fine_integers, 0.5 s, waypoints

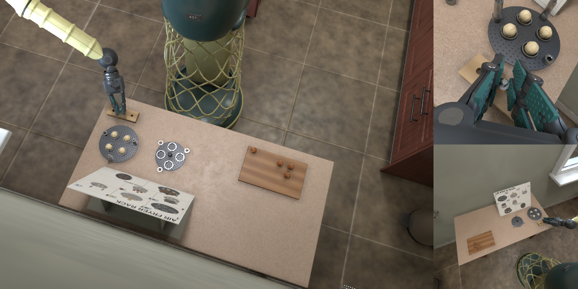R 508 -281 64, 67 26 -70, 36 -93 -1, 16. Camera 1051 211 1442, -32 -3 -95, -18 98 3
50786,-28113,6405,-27205,-5009,-11479,1575

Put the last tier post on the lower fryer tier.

50819,-28178,8190,-27255,-4909,-11484,857
